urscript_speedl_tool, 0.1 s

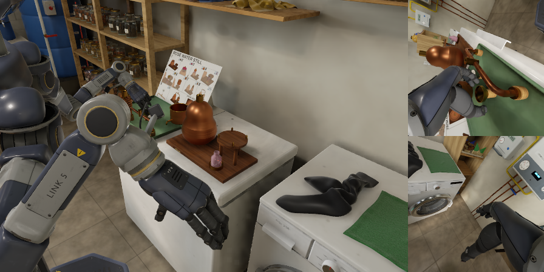R -16 396 340, 4 100 3, 96 -3 -29, 96, tips 15 -12 123, 21 106 124, 4 106 125, -13 107 122, -28 104 102. L -284 647 1285, 39 89 24, -54 0 84, 56, tips 15 -10 125, 24 -81 125, 6 -81 125, -10 -40 66, -21 -39 59. Base. Camera 712, 1 53 85, 100 -2 0

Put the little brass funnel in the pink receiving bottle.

speedl(in_tool([0.000, 0.000, 0.000, 0.00, 0.00, 0.00]), a=5) # right
rq_move(0) # right
set_thumb([0.000, 0.000, 0.000]) # right
set_index([0.000, 0.000, 0.000]) # right
set_middle([0.000, 0.000, 0.000]) # right
set_ring([0.000, 0.000, 0.000]) # right
set_little([0.000, 0.000, 0.000]) # right
speedl(in_tool([0.004, -0.003, 0.006, 0.00, 0.00, 0.00]), a=5) # left
rq_move(126) # left
set_thumb([0.001, -0.033, 0.000]) # left
set_index([0.000, 0.019, 0.000]) # left
set_middle([0.000, 0.019, 0.000]) # left
set_ring([0.000, 0.000, 0.000]) # left
set_little([0.000, 0.000, 0.000]) # left
set_base([0.000, 0.000, 0.00])
